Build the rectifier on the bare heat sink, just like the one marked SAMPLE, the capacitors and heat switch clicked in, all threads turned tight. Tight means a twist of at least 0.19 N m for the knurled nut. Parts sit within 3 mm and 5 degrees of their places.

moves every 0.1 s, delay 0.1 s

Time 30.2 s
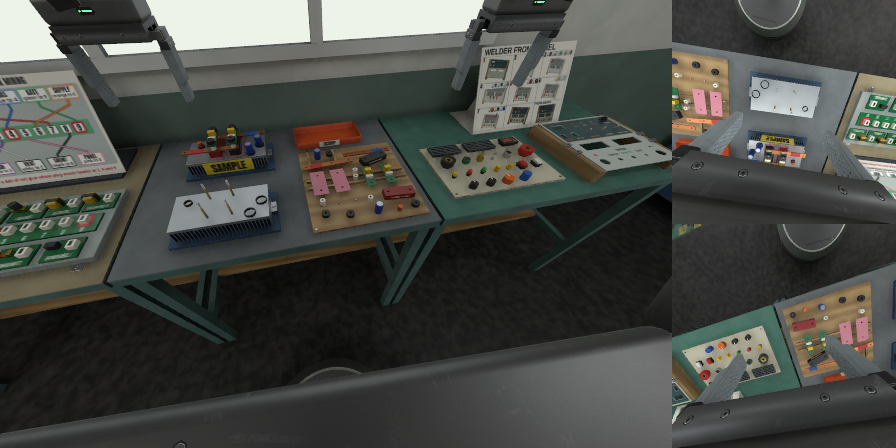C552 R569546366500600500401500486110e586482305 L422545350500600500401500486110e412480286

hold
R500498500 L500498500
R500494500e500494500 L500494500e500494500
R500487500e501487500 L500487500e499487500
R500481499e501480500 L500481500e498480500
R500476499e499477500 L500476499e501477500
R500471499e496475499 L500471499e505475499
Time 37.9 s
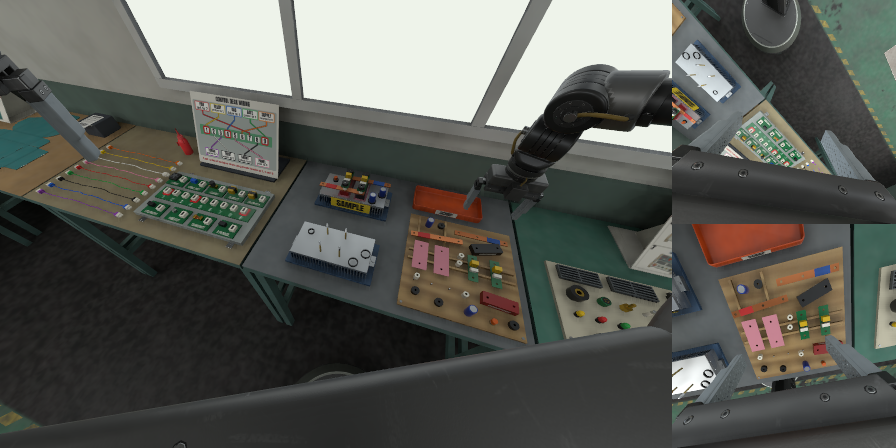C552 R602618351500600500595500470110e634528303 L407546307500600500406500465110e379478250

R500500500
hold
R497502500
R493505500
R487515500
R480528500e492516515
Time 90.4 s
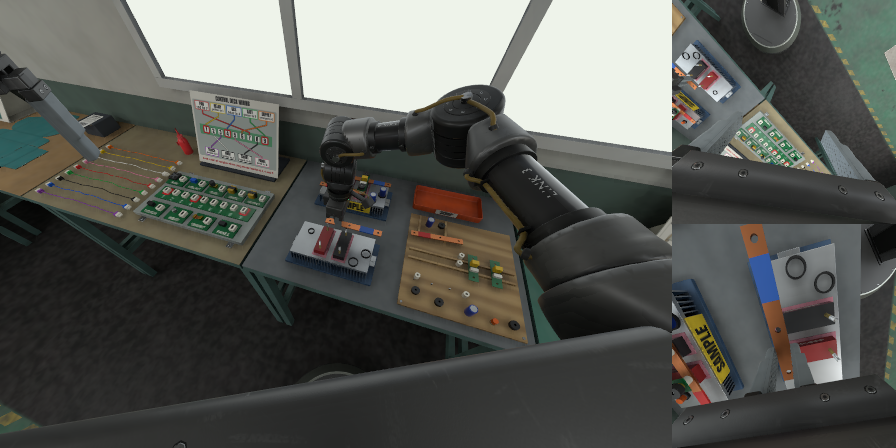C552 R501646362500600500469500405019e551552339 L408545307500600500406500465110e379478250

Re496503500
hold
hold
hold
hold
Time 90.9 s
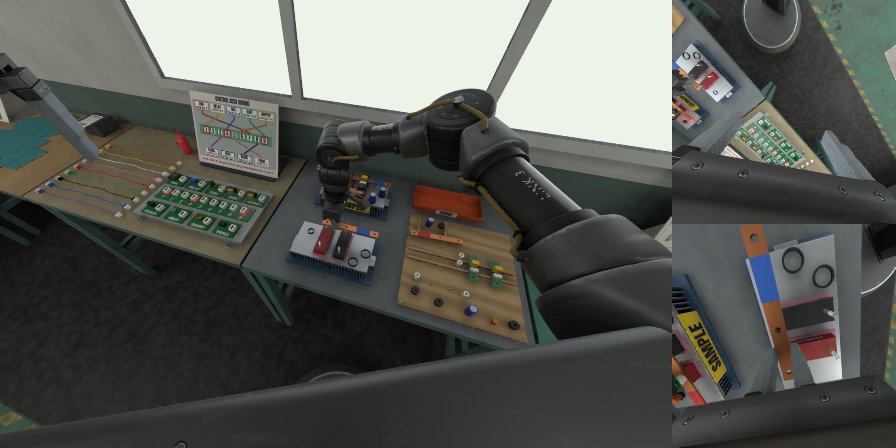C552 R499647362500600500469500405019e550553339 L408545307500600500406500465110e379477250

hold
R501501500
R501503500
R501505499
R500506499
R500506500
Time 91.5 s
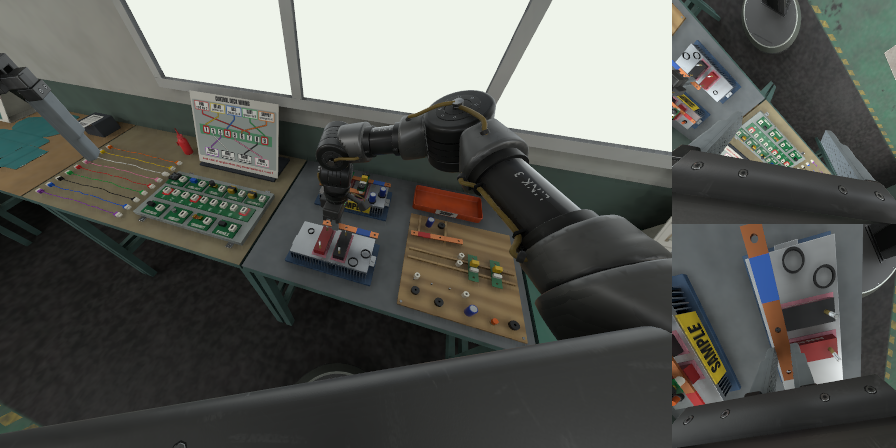C552 R500649362500600500469500405019e550554339 L408545307500600500406500465110e379477250

R500506500
R500505500
R500505500
R500505500
R500506499
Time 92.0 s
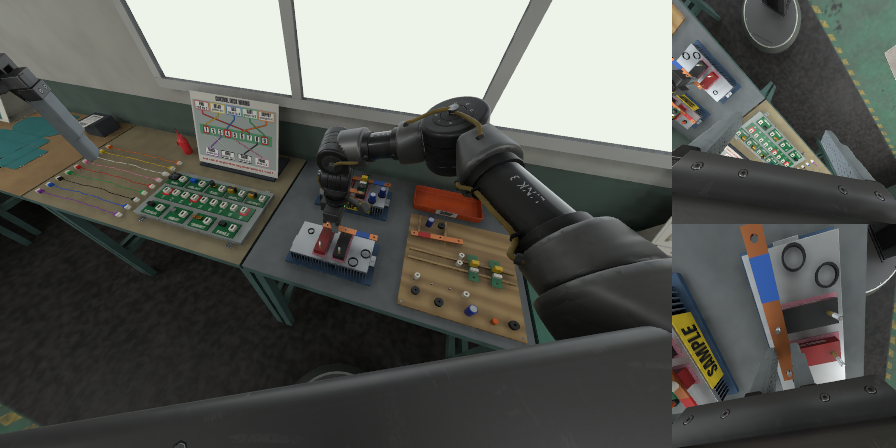C552 R500652362500600500469500405019e549556339 L408545307500600500406500465110e379477250

R500506499
R500506500
R500505500
R500505500
R500505500
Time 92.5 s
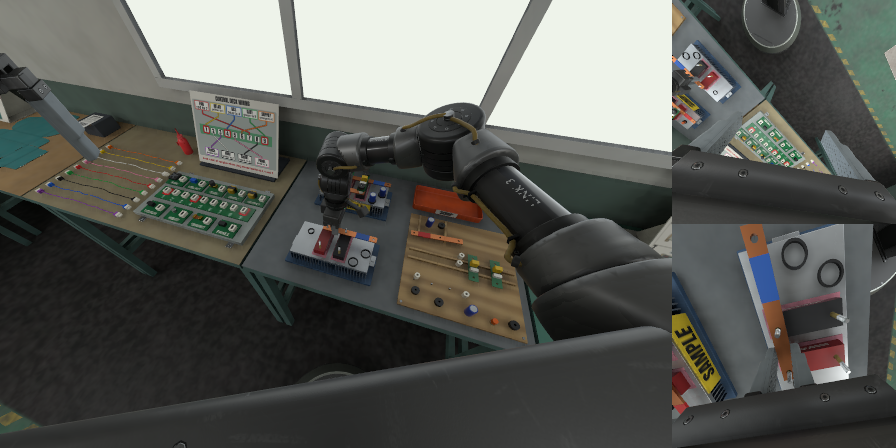C552 R500655362500600500469500405019e549558339 L408545307500600500406500465110e379477250

R500506500
R500505499
R501503499
hold
R501500500
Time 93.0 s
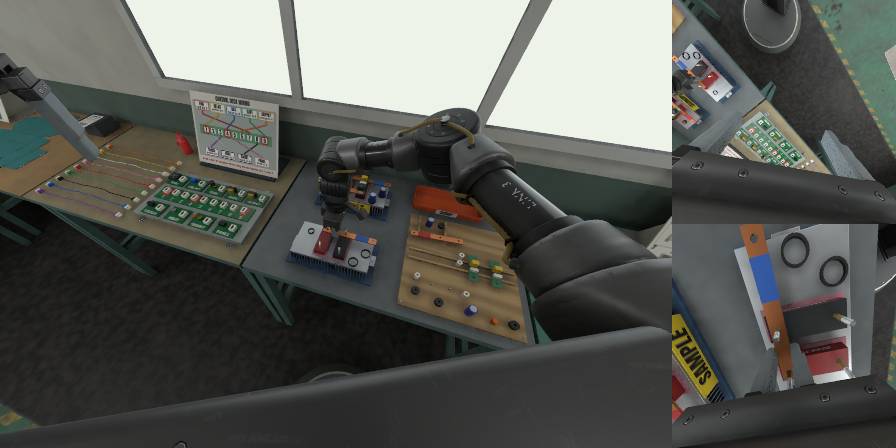C552 R500657362500600500469500405019e548560338 L408545307500600500406500465110e379477250

hold
hold
R500500500500500500511
hold
hold
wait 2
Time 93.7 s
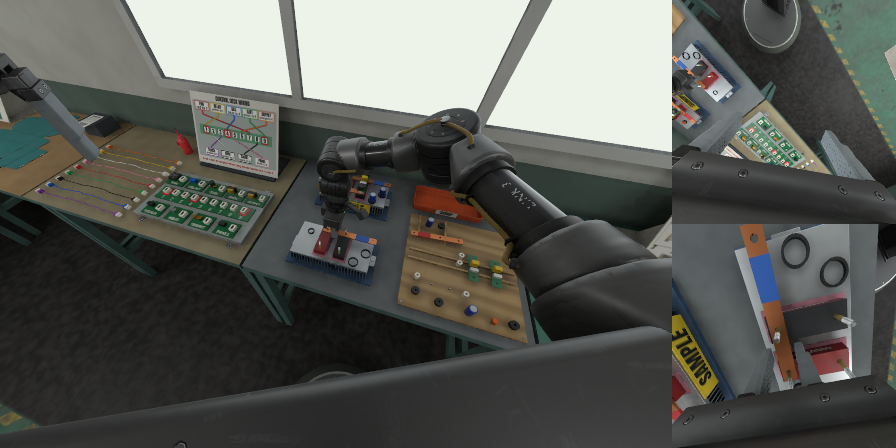C552 R500657362500600500469500405030e548560338 L408545307500600500406500465110e379478250

hold
R500497500
R500490500
R501480500
R502469500e507477502
R512469500e515473503
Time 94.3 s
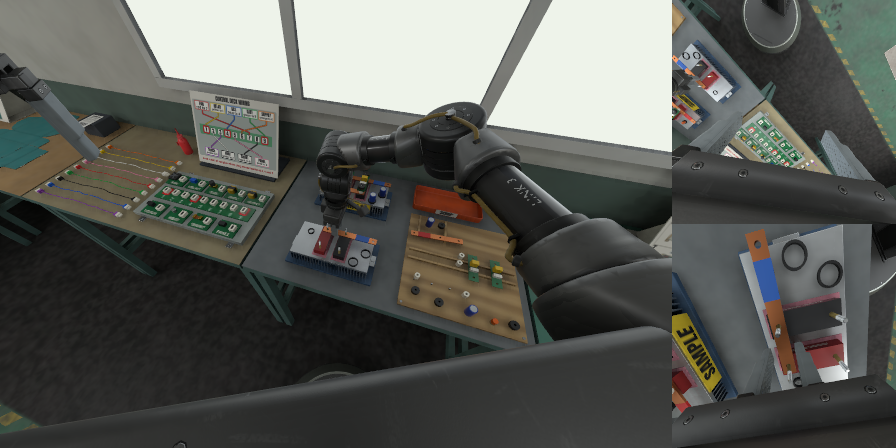C552 R500650362500600500469500405030e550555339 L408545307500600500406500465110e379477250

R527477500500499500500e529480503
R543490501e543491503
R554502502499499500500e550498502
R559510503499499500500e551502499
R560514502e550504495
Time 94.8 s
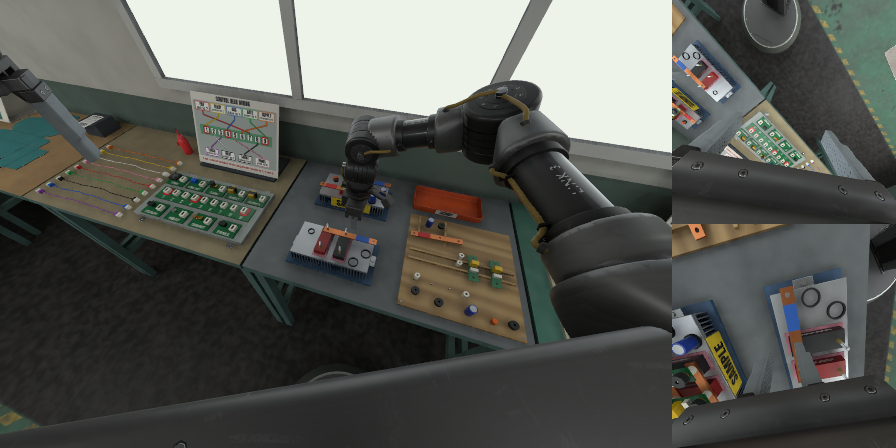C552 R520646363500600500471500404030e570550340 L408545307500600500406500465110e379478250

R559516501500499500500
R558516501500498500500
R558516501
R559516502500499500500
R559516502500499500500e540505486
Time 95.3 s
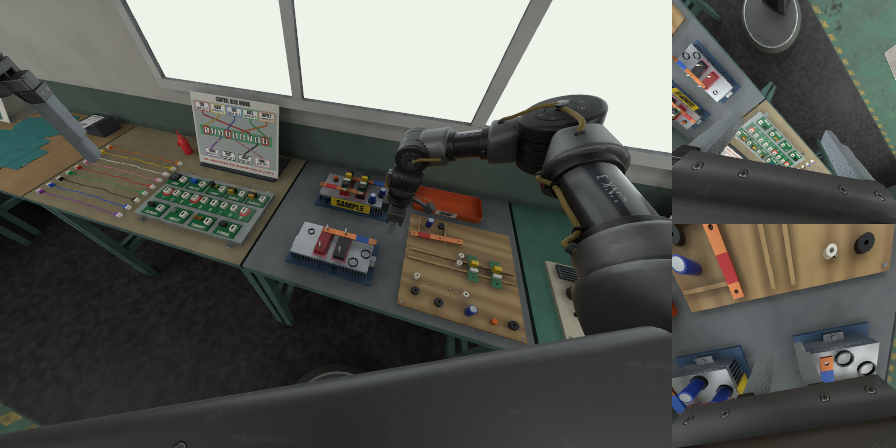C552 R550655364500600500473500404030e594554335 L408546307500600500406500465110e378478250

R560517502e538504484
R558516502500499500500e535504483
R559516501500499500500e533505483
R557515502
R558516502501499500500
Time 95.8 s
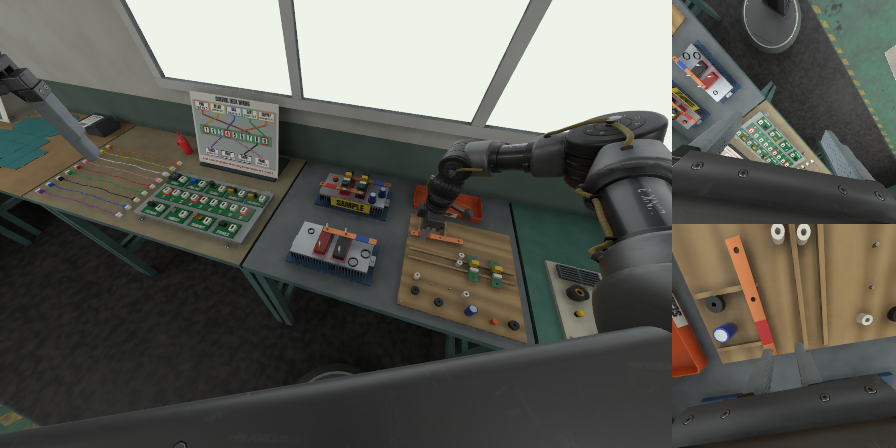C552 R579663365500600499474499403030e611557327 L408546307500600500406500465110e379478250

R554517502
R547516501500499500500
R535513501
R522511501500499499500
R511507501
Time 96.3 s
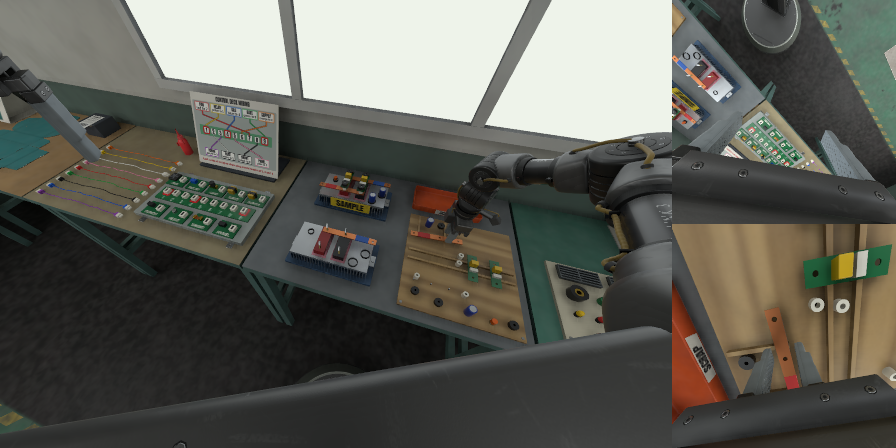C552 R600670365500600499476499403030e618561322 L408546307500600500406500465110e378478250

hold
hold
hold
hold
R500503500
R499506500
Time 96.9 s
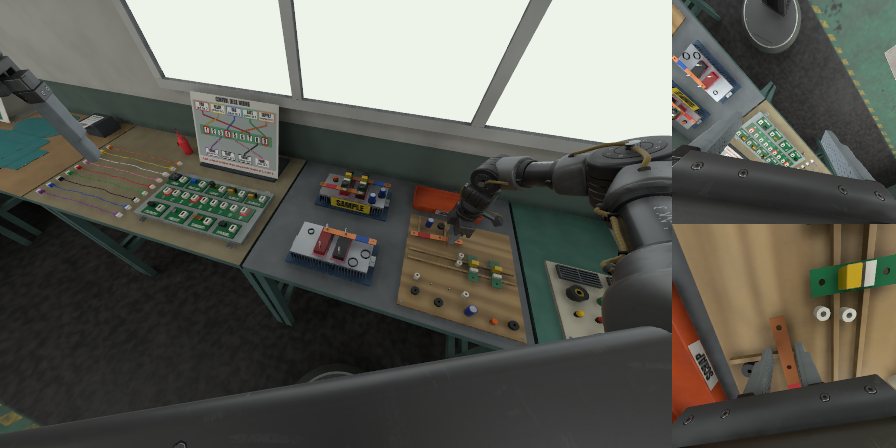C552 R601671366500600500476500403030e618562322 L408546307500600500406500465110e378478250

R499507499
R500506499
R500504500
hold
hold
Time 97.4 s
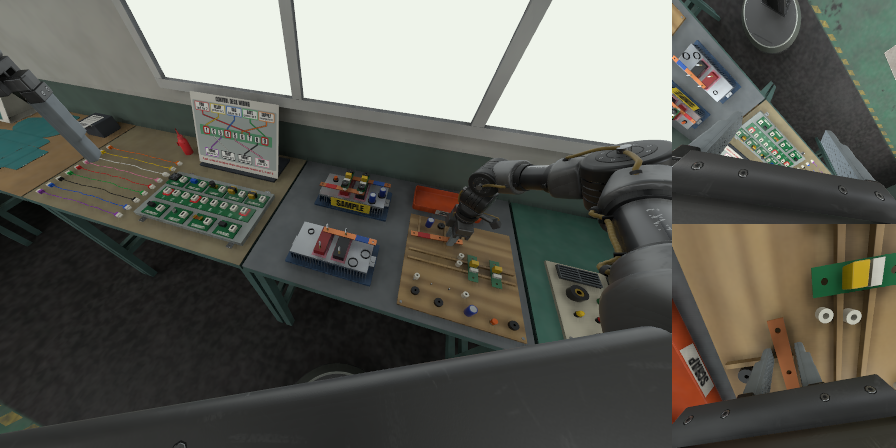C552 R601674365500600500476500403030e617564322 L408546307500600500406500465110e378478250

R500500500
R500500500500500500470
hold
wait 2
R500496500
R500490500
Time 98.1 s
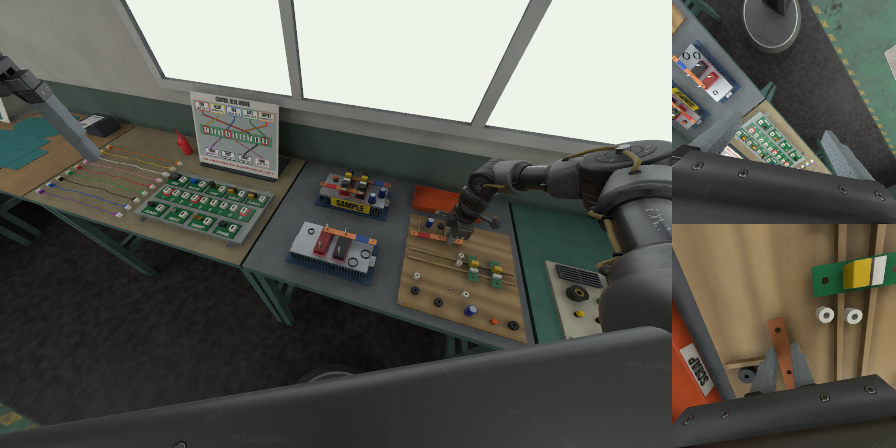C552 R601674365500600500476500403019e617563322 L408546307500600500406500465110e378478250

R495480499
R487470497
R474465495
R460468492500501501500
R449474490
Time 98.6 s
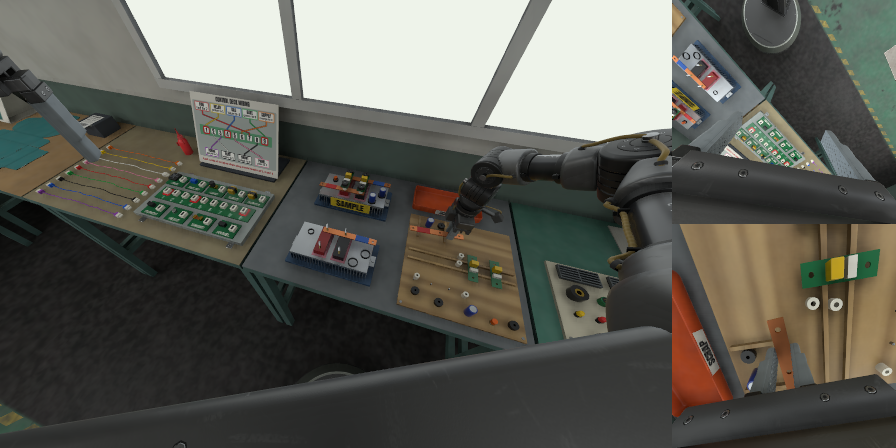C552 R594662364500600500476500403019e619556321 L408546307500600500406500465110e378478250

R444480489500501500500e482490514
R442484489499501500500e474490517
R443485490
R442485489500501501500
R444486489
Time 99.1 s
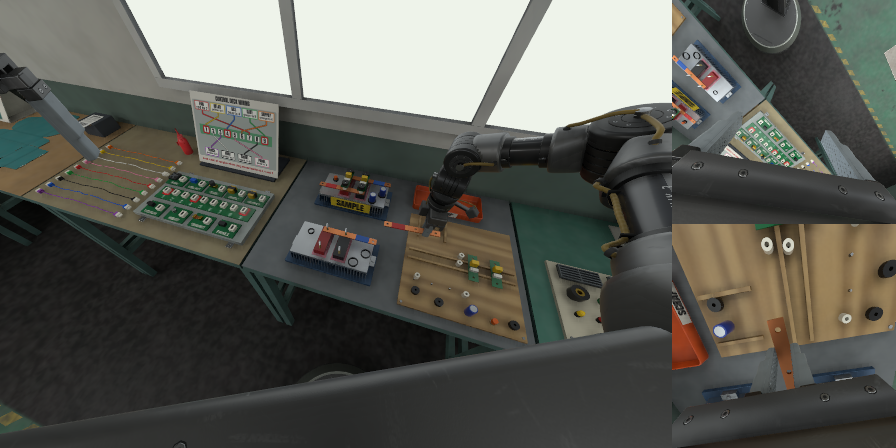C552 R566652359500600500474500403019e607551329 L408545307500600500406500465110e379478250

R442486489500501500500
R443486489499501500500e460494517
R443486489e458492516
R443485489500501501500e456492513 Le498499501
R442485489500502501500
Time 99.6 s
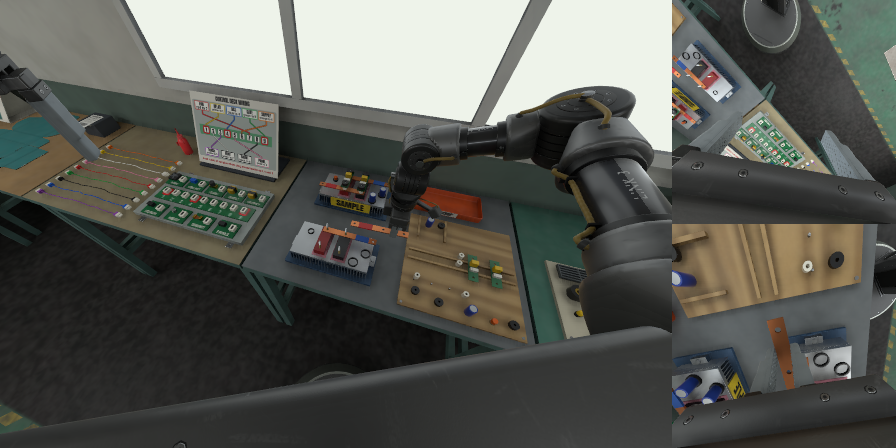C552 R538646354500600500473500404019e587549337 L408546307500600500406500465110e378478250

R443486488
R444486489e449492506
R442487489500501500500e446485504
R444491489e446487501
R447496490500501501500e449495498
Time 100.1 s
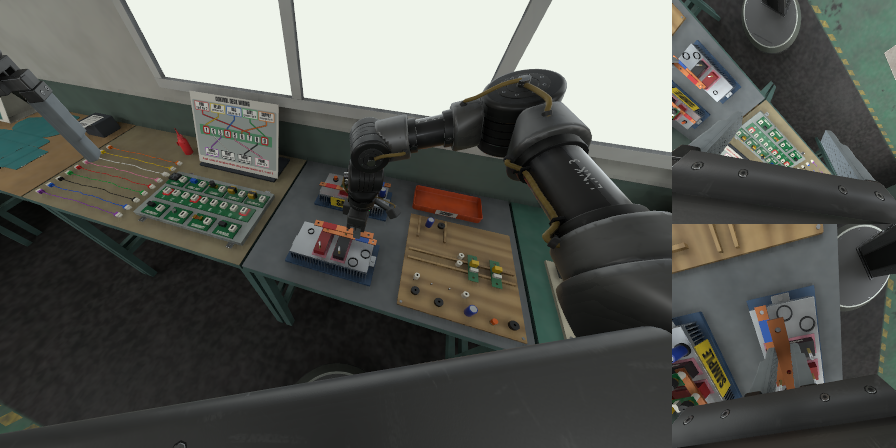C552 R509639348500600500470500405019e561544340 L408545307500600500406500465110e378478250

R458508492
R474519495
R488523497
R497519499
R500512500
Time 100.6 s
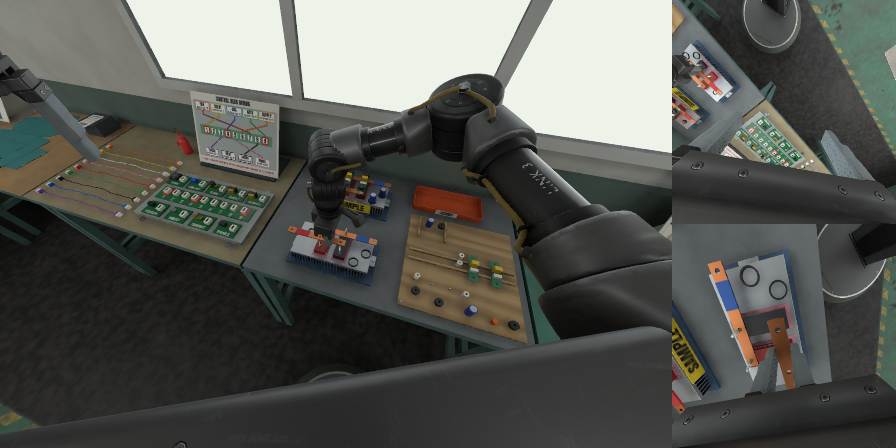C552 R494645345500600499470499405019e549550339 L408546307500600500406500465110e379478250

hold
hold
hold
hold
R500500500500501500500
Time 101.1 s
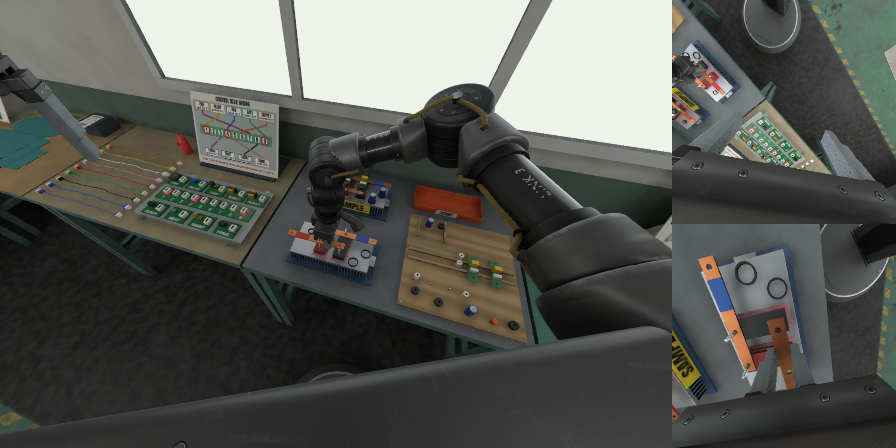C552 R494648345500600500470499405019e549551339 L408546307500600500406500465110e379478250

hold
R499501499
R499502499
R500504499
R500506499
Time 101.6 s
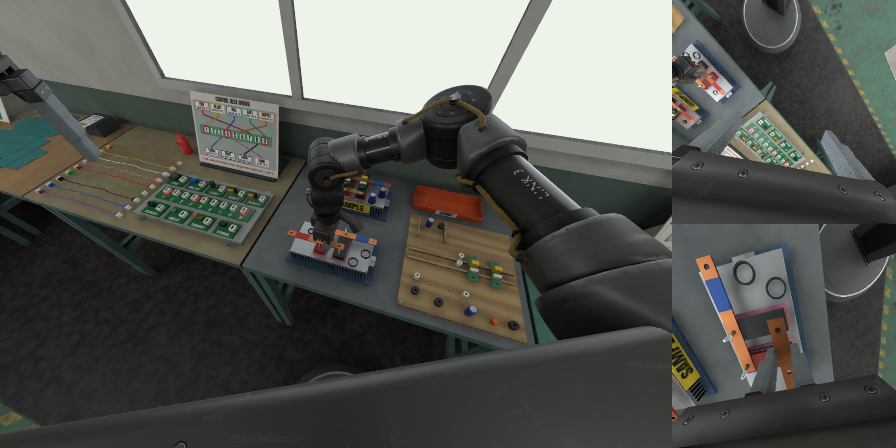C552 R494649345500600499469499405019e548552339 L408546307500600500406500465110e379478250

R500506500
R500498500
hold
hold
hold
